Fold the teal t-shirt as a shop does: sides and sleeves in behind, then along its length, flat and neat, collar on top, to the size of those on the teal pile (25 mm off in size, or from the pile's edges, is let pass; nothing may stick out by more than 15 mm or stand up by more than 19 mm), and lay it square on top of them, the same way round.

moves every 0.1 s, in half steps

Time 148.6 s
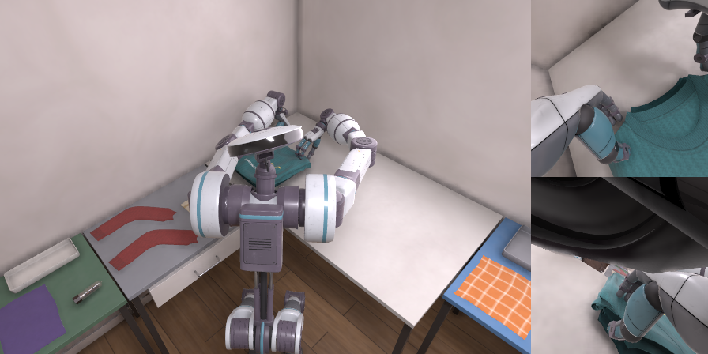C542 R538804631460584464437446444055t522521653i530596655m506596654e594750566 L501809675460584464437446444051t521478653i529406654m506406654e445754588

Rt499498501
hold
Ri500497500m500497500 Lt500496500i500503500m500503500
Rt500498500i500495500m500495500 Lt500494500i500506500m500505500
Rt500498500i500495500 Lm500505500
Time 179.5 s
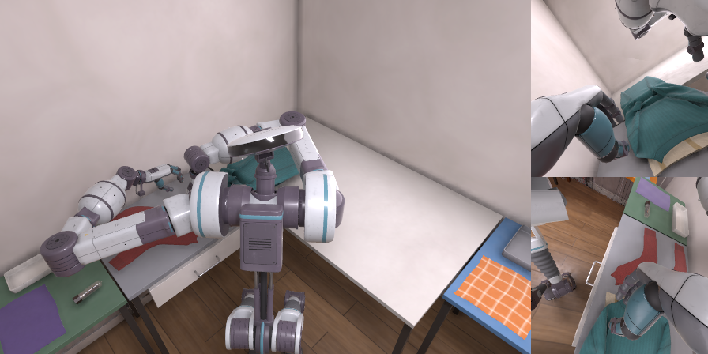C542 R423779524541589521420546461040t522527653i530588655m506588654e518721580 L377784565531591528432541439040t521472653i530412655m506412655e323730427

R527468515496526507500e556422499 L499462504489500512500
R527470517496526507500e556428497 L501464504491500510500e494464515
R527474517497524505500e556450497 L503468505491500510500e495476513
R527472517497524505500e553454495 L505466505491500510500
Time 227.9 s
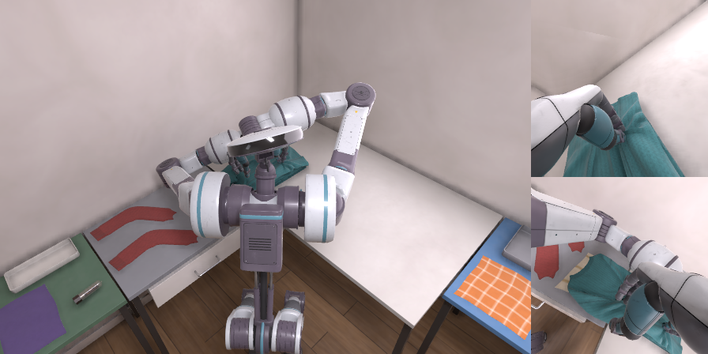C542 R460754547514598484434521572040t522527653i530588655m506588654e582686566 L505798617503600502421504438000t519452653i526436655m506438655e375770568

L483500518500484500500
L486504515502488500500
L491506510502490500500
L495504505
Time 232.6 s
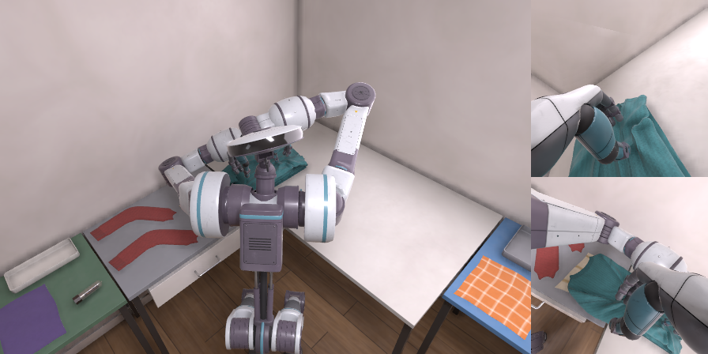C542 R460754546514598484434521572040t522527653i530588655m506588654e582685566 L507797623503600502424504435049t521477653i530407655m506408655e379769570

L548488516500522500500
L546496515500520500500e537490524
L542502513500518500500
L536502513500516500500
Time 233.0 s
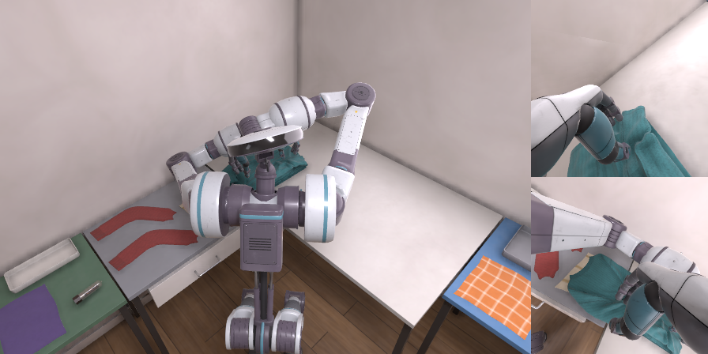C542 R460754547514598484434521572040t522527653i530588655m506588654e582686566 L517795626503600502415503447050t521477653i530407655m506407655e387767575

L533502510500512498500
L527504509500510498500
L521504507
L513504505500504500500
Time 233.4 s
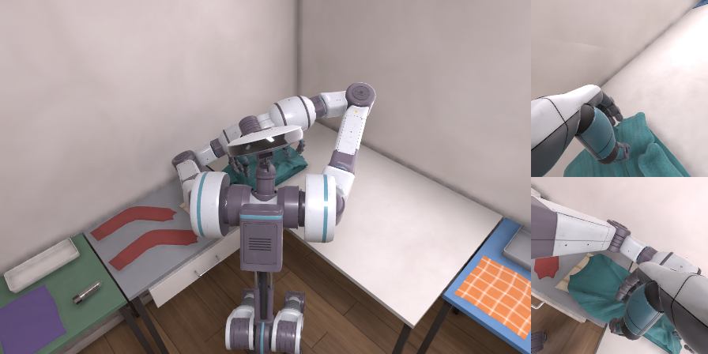C542 R460754547514598484434521572040t522527653i530588655m506588654e582686566 L522796628504600502412504454050t521477653i530407655m506407655e392767577

L508502502
L504500501500502500500
hold
hold
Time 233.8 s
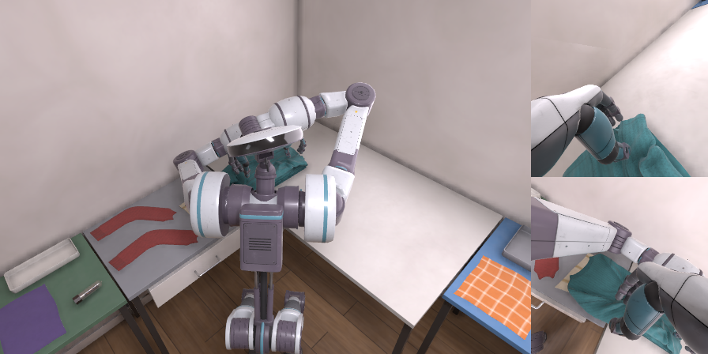C542 R460754547514598484434521572040t522527653i530588655m506588654e582686566 L524796628503600501411504455050t521477653i530407655m506407655e394767578

L500504498500504500500t500497500i500502500m500502500
L503508497500508500500t500494500i500505500m500506500
L508512494500512500500t500494500i500505500
L510514492500516500500t500499500i500501500m500501500
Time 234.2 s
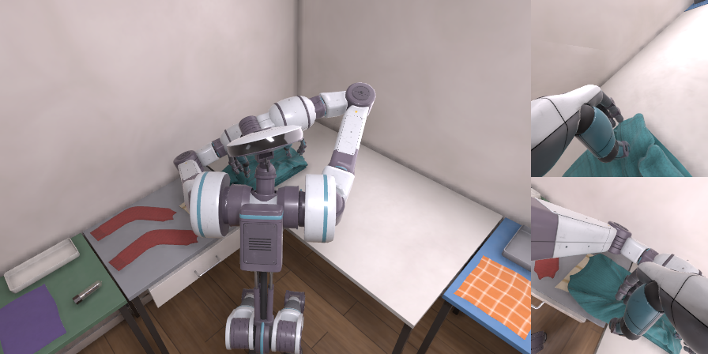C542 R460754547514598484434521572040t522527653i530588655m506588654e582686566 L524798627504600501409504460040t521472653i530411655m506412655e394768578

L511516490500520500500t500495499i500504499m500502499
L508516492500520500500t499500500i500502500m500501500
L508514494500516500500t500499500m500501500
L505510495500510500500t501495499i500504499m500503499
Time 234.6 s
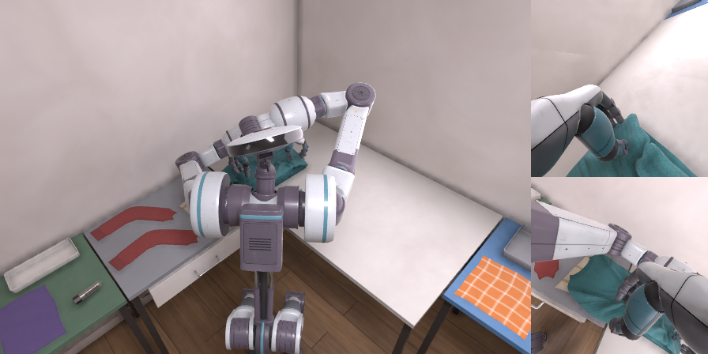C542 R460754547514598484434521572040t522527653i530588655m506588654e582686566 L526801625504600501404504472037t521471653i530413655m506413655e396769578

Lt501500500i500501500m500501500
L500500500500502500500t500501500
hold
L500500500i500499500m500499500
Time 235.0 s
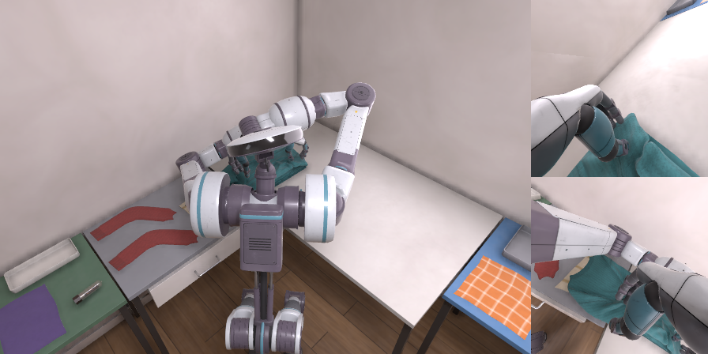C542 R460754547514598484434521572040t522527653i530588655m506588654e582686566 L526801625504600501403504475036t522470653i530414655m506414655e396770578

hold
L500508500
L500514500e498500500
L500518500
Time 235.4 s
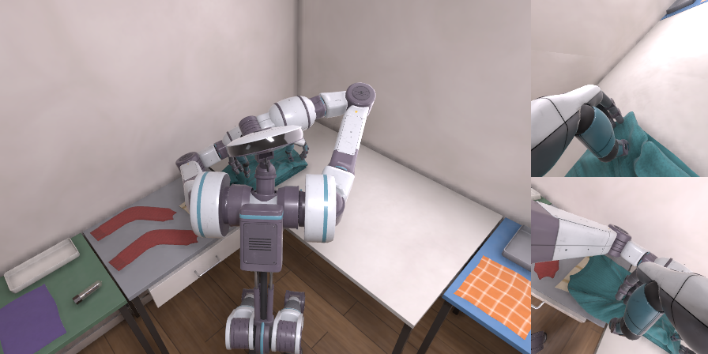C542 R460754547514598484434521572040t522527653i530588655m506588654e582686566 L527803625504600501403504474036t522470653i530414654m506413654e396770578

L500514500
L500510500
hold
Lt500500501
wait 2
Lt500498500i500502500m500502500
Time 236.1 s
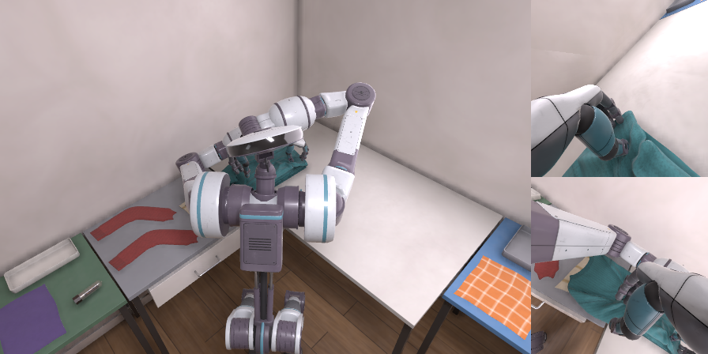C542 R460754546514598484434521572040t522527653i530588655m506588654e582686566 L527805625503600501403504474036t521470654i530414654m506414654e396771578

L500504500t500495500i500504500m500505500
Lt500494500i500504500
Li500505500m500505500
Lt500494499i500505500m500505500
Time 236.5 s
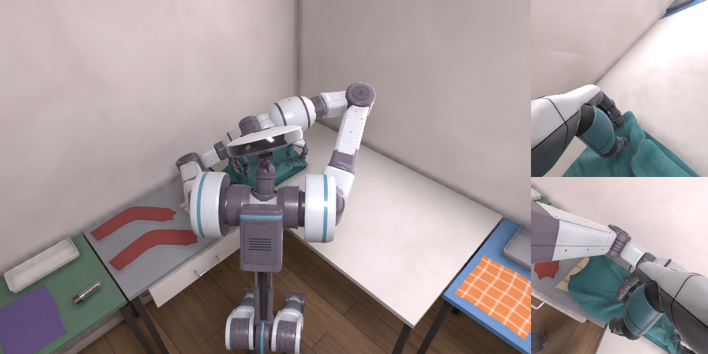C542 R460754546514598484434521572040t522527653i530588655m506588654e582686566 L526805625503600501403504474025t521465654i530419655m506420655e396771578

Lt500494500i500505500m500505500
Li500505500m500505500
Lt500496500i500505500m500505500
Lt500494500i500505500m500505500
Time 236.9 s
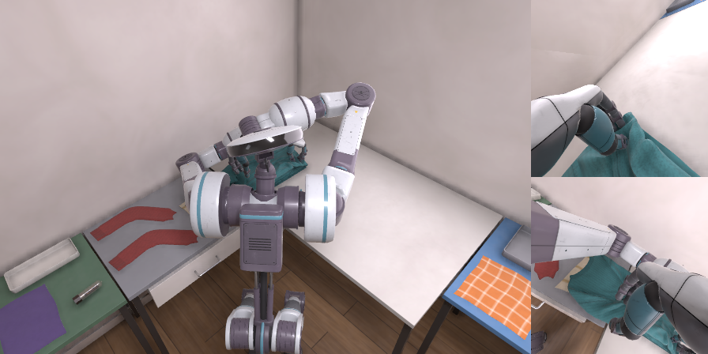C542 R460754546514598484434521572040t522527653i530588655m506588654e582686566 L527805625503600501403504474015t521460654i530425655m506426655e396771578

Lt500493499i500505500m500505500
Lt500493500i500506500m500505500
Lt500493500i500506500m500506500
Lt500493500i500506500m500506500
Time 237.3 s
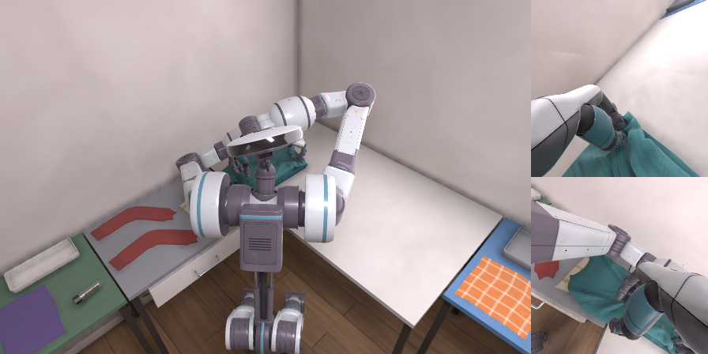C542 R460754546514598484434521572040t522527653i530588655m506588654e582686566 L527805625503600501403504474003t521455655i530431655m506432655e396771578

Lt500491499i500507500m500506500
Lt500495499i500508499m500507500
L500500502t501488497i500507498m500503498
L500494502500498500500t502478493i499513495m501507496
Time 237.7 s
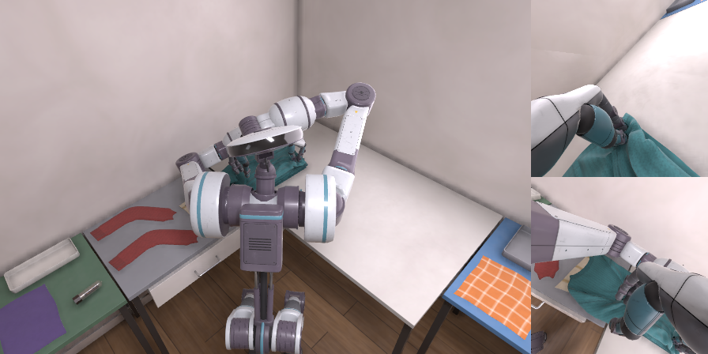C542 R460754546514598484434521572040t522527653i530588655m506588654e582686566 L527804625504600501403504474000t521455655i530436655m506435655e396771578

L499488504500496500500t503468489i499517493m501509495
L499482506500494500500t503464487i498519492m501511495
L498482510500490500500t503464486i498518492
L496484516500486500500i495513494
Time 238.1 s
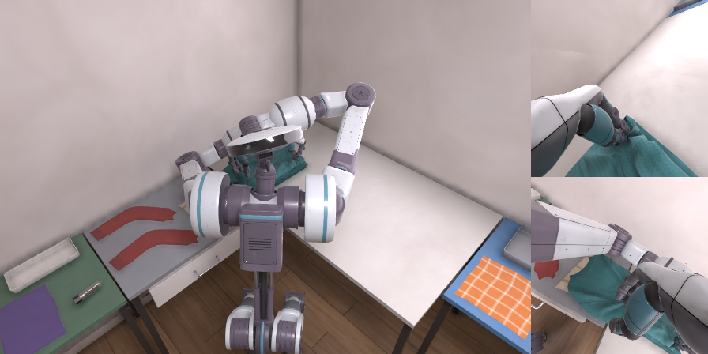C542 R460754547514598484434521572040t522527653i530588655m506588654e582686566 L526801627503600501405504469000t520452655i535445652m506436655e396769578

L497486522500480500500i494508496
L496490526500476500500i496511495
L495494528500472500500i499516492
L495496528502472500500i497515493
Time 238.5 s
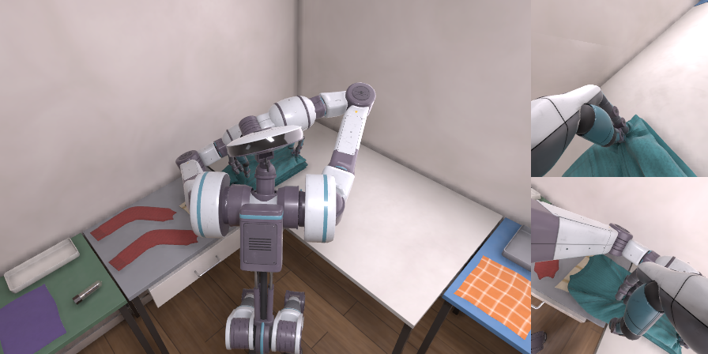C542 R460754547514598484434521572040t522527653i530588655m506588654e582686566 L525799632503600501412504452000t519451654i533441654m506435656e396768579

L496500526502474500500
L497502522502476500500
L493506521502480500500i503517493
L498504518502484500500
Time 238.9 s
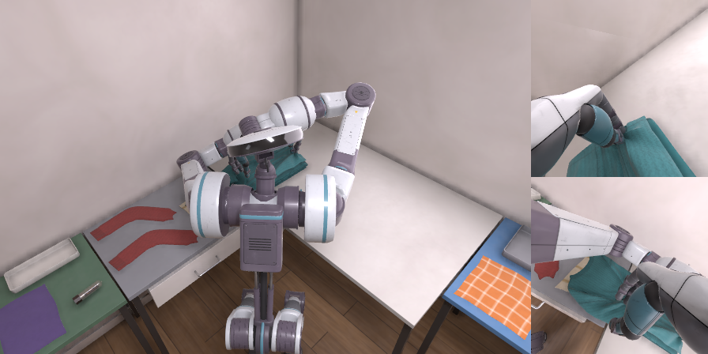C542 R460754546514598484434521572040t522527653i530588655m506588654e582686566 L524799637503600502421504439000t515452654i526439654m506434656e397769579

L497504514500486500500e502496500
L500502510500490500500
L498502508502494500500
hold
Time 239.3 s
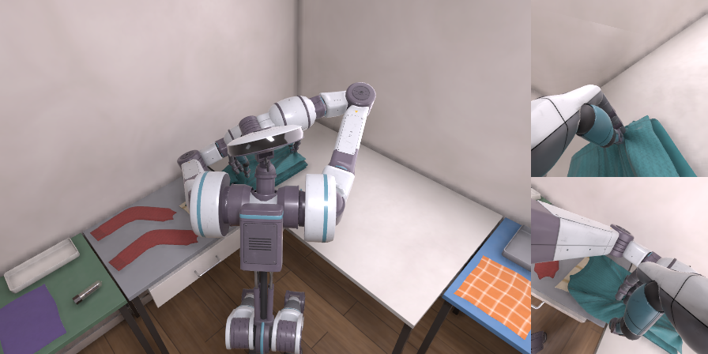C542 R460754546514598484434521572040t522527653i530588655m506588654e582685566 L524800639503600503425504434000t515452654i526439654m506434656e398768579

hold
hold
hold
L501504496
L501510494
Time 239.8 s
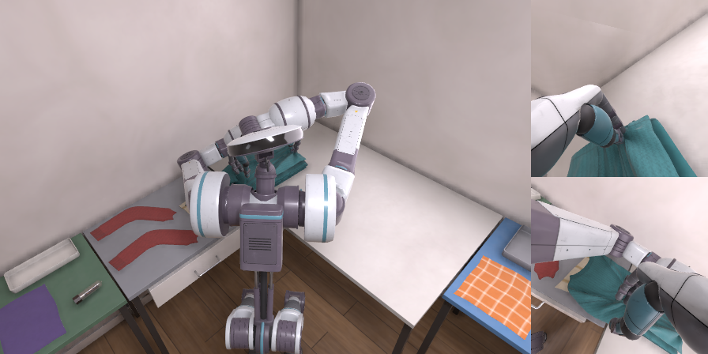C542 R460754547514598484434521572040t522527653i530588655m506588654e582685566 L524800639503600503425504434000t515452654i526439654m506434656e398769579

L502518492
L502522490
L502520492
L503512495500498500500
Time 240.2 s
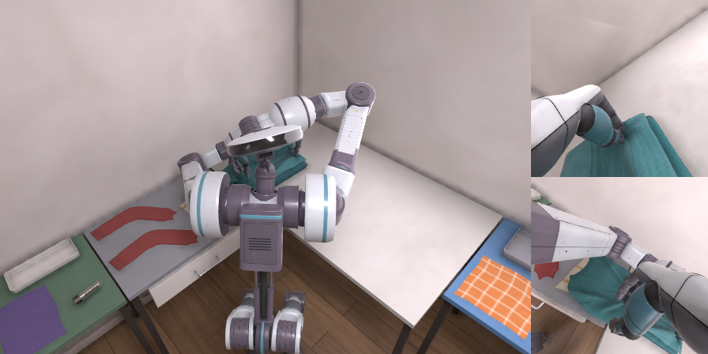C542 R460754547514598484434521572040t522527653i530588655m506588654e582685566 L524804637503600503425504434000t515452654i526439654m506434656e398771578

L503506497
hold
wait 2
Lt509470489i503514494m501510494
Lt507488495i503499499m500498497
